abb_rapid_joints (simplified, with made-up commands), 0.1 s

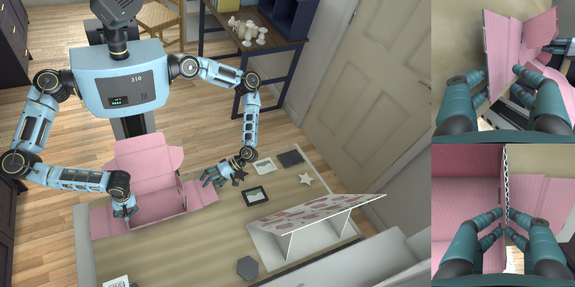R joints 59 35 -82 104 -115 90 -22, 407 -112 52, -5 -5 -100, 0 -100 5, 1, tips 19 -7 131, 19 10 132, -19 9 132, -19 -7 131. L joints 28 72 -62 95 -46 54 -103, 387 229 48, 1 -81 -58, 0 -58 81, 27, tips 19 22 131, 19 -21 131, -19 -21 131, -19 21 131. Torso joints 677. Base. Camera 934 -27 1051, -57 29 -77, 36 93 8
T_ROB_R: MoveAbsJ [58.8,35.2,-81.6,103.7,-115.3,90.1,-22.4], v10, fine, tool0;
T_ROB_R: g_MoveTo 0.6;
T_ROB_R: Set_thumb [18.9,-6.9,131.1];
T_ROB_R: Set_index [18.6,9.9,131.8];
T_ROB_R: Set_middle [-18.6,9.1,131.9];
T_ROB_R: Set_ring [-18.6,-7.4,131.4];
T_ROB_L: MoveAbsJ [28.5,71.6,-62.0,94.6,-46.5,54.5,-103.3], v10, fine, tool0;
T_ROB_L: g_MoveTo 26.9;
T_ROB_L: Set_thumb [18.5,21.7,131.0];
T_ROB_L: Set_index [18.6,-21.4,131.0];
T_ROB_L: Set_middle [-18.6,-21.3,131.5];
T_ROB_L: Set_ring [-18.6,20.6,131.4];
Set_torso [677.2];
Set_base [0.0,0.0,0.0];

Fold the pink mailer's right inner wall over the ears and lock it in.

T_ROB_R: MoveAbsJ [57.8,35.4,-82.8,103.9,-118.2,88.0,-21.7], v50, fine, tool0;
T_ROB_R: g_MoveTo 0.0;
T_ROB_R: Set_thumb [18.9,2.1,128.1];
T_ROB_R: Set_index [18.6,-5.1,125.8];
T_ROB_R: Set_middle [-18.6,-2.9,125.9];
T_ROB_R: Set_ring [-18.6,3.6,126.4];
T_ROB_L: MoveAbsJ [32.1,68.9,-63.1,91.7,-47.6,56.5,-101.6], v150, fine, tool0;
T_ROB_L: g_MoveTo 30.3;
T_ROB_L: Set_thumb [18.5,23.3,131.0];
T_ROB_L: Set_index [18.6,-23.5,130.8];
T_ROB_L: Set_middle [-18.6,-23.4,131.3];
T_ROB_L: Set_ring [-18.6,23.0,131.3];
Set_base [0.0,0.1,0.0];
